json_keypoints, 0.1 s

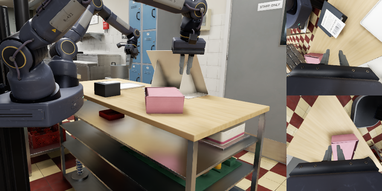R 602 -105 1029, -1 31 -95, -100 4 2, 16. L 384 434 1011, -13 -49 -86, 30 81 -51, 30. Base. Camera 400 -917 1103, 5 98 -20, 100 -5 1
{"right": {"points": [602.7, -142.3, 1143.3, 619.5, -105.2, 1029.1, 584.0, -103.9, 1029.8]}, "left": {"points": [399.3, 493.2, 1114.5, 391.3, 453.9, 998.7, 376.2, 413.9, 1023.9]}, "base": [0.0, 0.0, 0.000]}

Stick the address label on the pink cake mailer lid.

{"right": {"points": [617.2, -171.0, 1151.3, 636.2, -128.1, 1039.5, 600.7, -126.9, 1039.6]}, "left": {"points": [331.1, 561.8, 1076.4, 332.0, 492.1, 975.6, 328.3, 458.0, 1011.5]}}
